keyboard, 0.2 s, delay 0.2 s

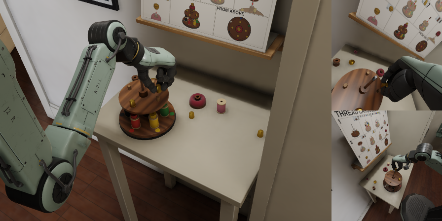R -72 638 752, 1 100 1, 82 -1 57, 8, tips 20 41 148, 31 68 150, 9 69 150, -13 51 67. Camera 800, -5 70 71, 100 8 0

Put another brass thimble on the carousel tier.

> f2 x8
